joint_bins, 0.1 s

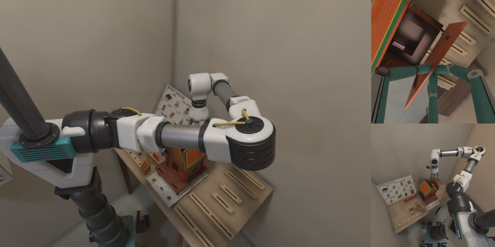R joints 61 134 -67 130 -80 87 -35, 115 -508 369, -15 -9 -98, -82 -55 18, 0, tips 0 -10 198, 3 3 200, -5 3 199. Torso joints 508. Base. Camera -426 -294 1037, 70 -18 -69, -19 -98 7

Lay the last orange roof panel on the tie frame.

128 127 127 128 127 127 129 14 128 128 128 128 128 128 128 128 128 128 128 128 128
